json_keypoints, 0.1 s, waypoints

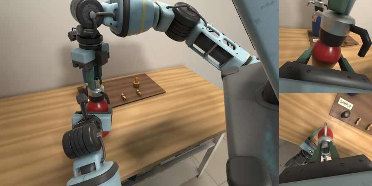R 580 -62 228, 0 1 -100, -5 -100 -1, 25. L 580 -61 111, 41 -84 -36, -90 -43 -1, 78. Base. Camera 297 292 504, 28 -77 -58, -92 -38 6
{"right": {"points": [580.6, -62.9, 348.1, 581.5, -39.1, 228.4, 579.4, -84.2, 227.9]}, "left": {"points": [531.0, 39.8, 154.0, 535.7, -82.5, 110.9, 624.3, -39.7, 111.4]}, "base": [0.0, 0.0, 0.000]}

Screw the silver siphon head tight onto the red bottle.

{"right": {"points": [580.6, -61.8, 348.3, 588.5, -46.6, 228.2, 569.9, -76.5, 228.3]}, "left": {"points": [531.8, 40.7, 155.2, 540.9, -79.5, 112.3, 620.6, -40.7, 112.2]}, "base": [-0.6, -0.2, 0.000]}
